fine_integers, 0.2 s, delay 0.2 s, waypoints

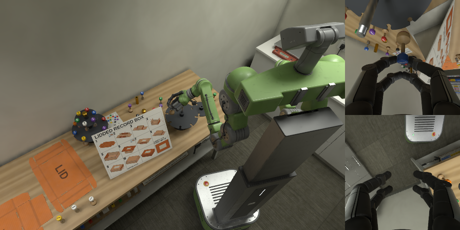R 373 -265 190, 0 0 -100, 0 100 0, 46, tips 18 -31 146, 18 31 147, -18 31 147, -18 -31 147. L 394 399 235, 21 67 -71, -96 29 -1, 16, tips 18 16 146, 18 -16 146, -18 -5 142, -18 5 142. Base. Camera -495 647 1324, 59 -18 -79, -24 -97 4
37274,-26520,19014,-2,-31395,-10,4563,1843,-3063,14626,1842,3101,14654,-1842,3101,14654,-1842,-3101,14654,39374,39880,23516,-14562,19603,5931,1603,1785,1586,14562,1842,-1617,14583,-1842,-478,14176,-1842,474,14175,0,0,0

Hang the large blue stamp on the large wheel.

37305,-26497,19007,-2,-31409,-10,4607,1843,-3051,14677,1842,3051,14684,-1842,3051,14684,-1842,-3051,14684,29738,37453,17803,-16061,18632,6651,124,1793,-1356,12987,1842,2586,11883,-1842,2401,12252,-1842,-2404,12251,14,-24,-2
